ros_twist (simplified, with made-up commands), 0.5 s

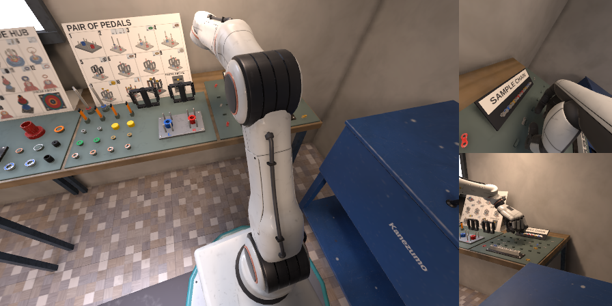R 684 -201 37, 6 -4 -100, -2 -100 4, 12, tips 25 43 155, 25 90 157, 9 62 105, -14 57 94, -30 55 85. Base. Camera 13 110 510, 59 -21 -78, -36 -93 -1

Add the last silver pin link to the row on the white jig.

twist: {linear: {x: 0.010, y: 0.005, z: -0.014}, angular: {x: 0.00, y: 0.00, z: -0.10}}
gripper: {position: 0.012}
thumb: {thumb_x: 0.000, thumb_y: 0.000, thumb_z: 0.000}
index: {index_x: 0.000, index_y: 0.000, index_z: 0.000}
middle: {middle_x: 0.000, middle_y: 0.000, middle_z: 0.000}
ring: {ring_x: 0.000, ring_y: 0.000, ring_z: 0.000}
little: {little_x: 0.000, little_y: 0.000, little_z: 0.000}
cmd_vel: {linear: {x: 0.000, y: 0.000}, angular: {z: 0.000}}
